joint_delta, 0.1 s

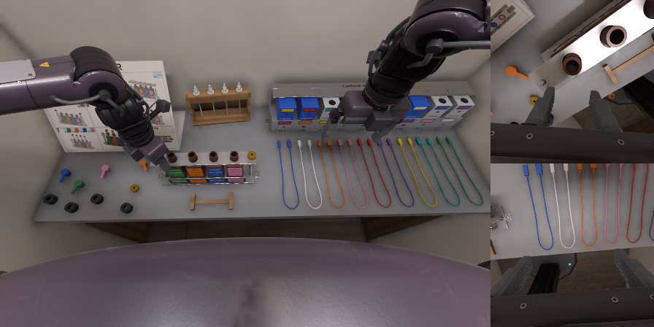R joints -38 130 41 122 -69 23 152, 414 -252 268, 0 0 -100, 0 -100 0, 110. L joints 104 55 -116 116 -73 1 111, 415 235 156, 0 0 -100, -63 -78 0, 46. Torso joints 805. Base. Camera 121 -1 677, 48 -1 -88, -1 -100 0

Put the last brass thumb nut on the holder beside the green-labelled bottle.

R497501499499502498500500 L489572468485522473515500 T502 B500500500
